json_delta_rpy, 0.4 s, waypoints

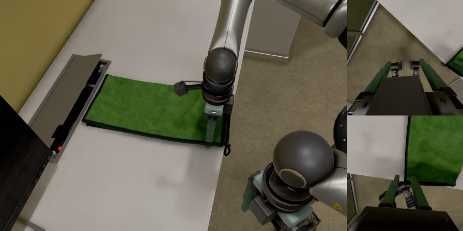R 373 -320 69, 1 0 -100, -66 -75 -1, 32. L 473 -31 213, 0 0 -100, 0 -100 0, 80. Camera 708 74 798, -30 -53 -79, -86 50 0

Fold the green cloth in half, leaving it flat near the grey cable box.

{"right": {"position": {"x": 2.5, "y": 0.5, "z": -48.3}, "rotation": {"roll": -0.2, "pitch": -0.1, "yaw": 2.8}}, "left": {"position": {"x": 0.0, "y": 0.0, "z": -0.1}}}
